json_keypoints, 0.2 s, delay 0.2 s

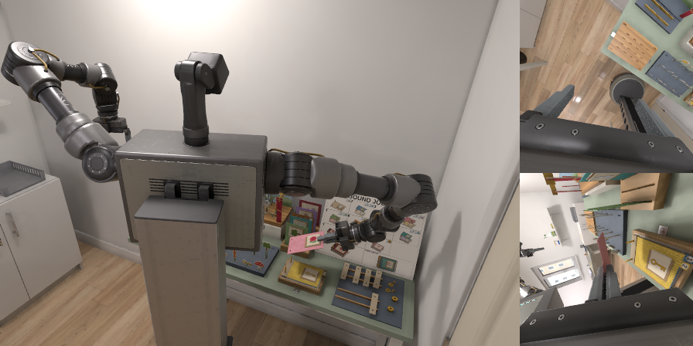R 345 -396 980, 12 91 -39, 0 -39 -92, 3. L 425 436 1292, 0 0 -100, 0 -100 0, 110. Base. Camera -719 -216 1797, 89 6 -45, 8 -100 3
{"right": {"points": [330.6, -505.9, 1026.7, 344.7, -391.8, 990.3, 344.8, -400.8, 969.3]}, "left": {"points": [424.6, 436.2, 1411.9, 424.6, 371.0, 1292.0, 424.6, 501.0, 1291.9]}, "base": [0.0, 0.0, 0.000]}

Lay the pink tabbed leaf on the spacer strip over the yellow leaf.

{"right": {"points": [260.0, -505.8, 935.0, 297.0, -392.1, 921.1, 296.0, -395.9, 901.5]}, "left": {"points": [424.8, 435.9, 1411.8, 424.8, 370.9, 1291.8, 424.8, 500.9, 1291.8]}, "base": [0.2, -0.1, 0.000]}
